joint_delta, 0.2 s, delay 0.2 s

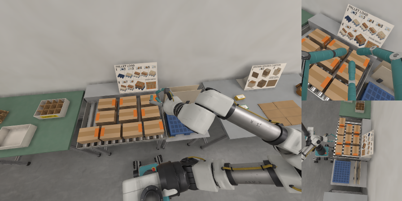R joints 20 131 33 127 -58 51 -31, 407 -116 581, 78 26 -56, 13 -96 -27, 23, tips 0 -18 199, 15 9 199, -15 9 199. Torso joints 350. Base. Head -12 57. Camera 75 -22 1067, 53 -11 -84, -21 -98 0

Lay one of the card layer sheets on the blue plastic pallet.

R508485484490490510493501t500500500i500500500m500500500 B500500500 E500500
